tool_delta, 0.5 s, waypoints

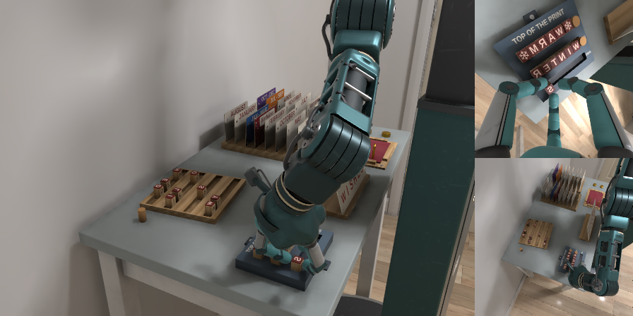R 94 428 543, 21 90 38, 98 -22 -3, 22, tips 0 -21 151, 15 8 151, -18 10 152. Base. Camera 472, -1 43 90, 100 1 0

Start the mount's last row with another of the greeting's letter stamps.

R515497483500500500502t500500501i500500501m501499500 B500500500
